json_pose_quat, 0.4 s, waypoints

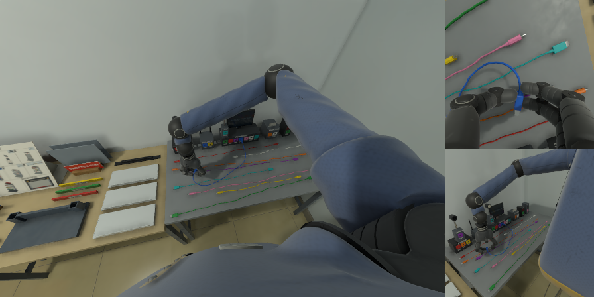R 607 52 842, 3 -2 -100, 48 88 -1, 4, tips 0 -15 158, 15 10 159, -15 13 160. Base. Head -12 50. Camera 133 -19 1619, 62 -13 -77, -21 -98 0
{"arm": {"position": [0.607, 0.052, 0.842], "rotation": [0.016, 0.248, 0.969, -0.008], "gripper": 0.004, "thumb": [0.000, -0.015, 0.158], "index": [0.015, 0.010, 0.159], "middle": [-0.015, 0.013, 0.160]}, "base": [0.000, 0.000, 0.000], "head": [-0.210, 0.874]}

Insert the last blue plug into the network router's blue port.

{"arm": {"position": [0.601, 0.056, 0.794], "rotation": [0.015, 0.257, 0.966, -0.005], "gripper": 0.000, "thumb": [0.000, 0.000, 0.149], "index": [0.015, -0.001, 0.154], "middle": [-0.015, -0.001, 0.153]}}
